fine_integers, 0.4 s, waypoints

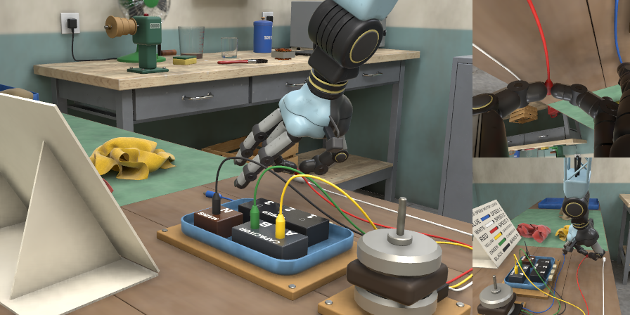R 645 -219 48, -1 -47 -88, 97 -22 11, 4, tips 0 -18 158, 30 100 174, 0 9 161, -30 92 177. Base. Camera 1174 658 333, -41 -88 -25, -91 42 1
64533,-21906,4832,21491,16760,-4349,391,0,-1781,15829,3034,10013,17440,0,940,16113,-3034,9206,17732,0,0,0

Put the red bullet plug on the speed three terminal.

64556,-21935,5085,21498,16756,-4387,0,0,-970,15392,3034,9654,17602,0,-445,15286,-3034,9401,17626,-4,9,-2
